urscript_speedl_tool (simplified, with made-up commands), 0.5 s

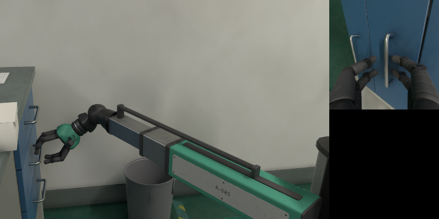R -413 681 1209, -79 59 -17, -58 -81 -13, 32, tips 18 -24 147, 18 24 146, -18 24 146, -18 -24 146. Camera 1180, 1 38 93, 100 -4 0

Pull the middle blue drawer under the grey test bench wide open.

speedl(in_tool([0.002, 0.010, 0.022, 0.02, 0.00, 0.00]), a=5)
rq_move(193)
set_thumb([0.000, 0.006, -0.001])
set_index([0.000, -0.005, -0.001])
set_middle([0.000, -0.005, -0.001])
set_ring([0.000, 0.005, -0.001])
